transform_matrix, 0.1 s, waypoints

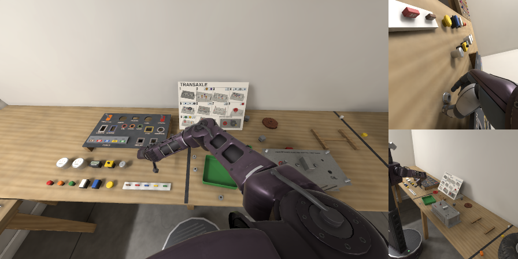R 544 97 18, 42 -17 -89, 37 93 0, 20, tips 12 16 105, 13 62 105, 5 36 62, -8 34 55, -18 33 50. Base. Head -20 50. Camera 124 -27 672, 60 -22 -77, -34 -94 0
matrix: -0.827 0.369 0.424 0.544 0.328 0.929 -0.169 0.097 -0.456 -0.001 -0.890 0.018; gripper: 0.020; thumb: 0.012 0.016 0.105; index: 0.013 0.062 0.105; middle: 0.005 0.036 0.062; ring: -0.008 0.034 0.055; little: -0.018 0.033 0.050
base: 0.000 0.000 0.000
head: -0.349 0.873

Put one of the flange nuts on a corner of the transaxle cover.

matrix: -0.829 0.372 0.419 0.546 0.333 0.928 -0.167 0.096 -0.450 0.001 -0.893 0.014; thumb: 0.013 0.017 0.104; index: 0.013 0.062 0.106; middle: 0.005 0.036 0.061; ring: -0.008 0.034 0.054; little: -0.017 0.033 0.049
head: -0.337 0.875
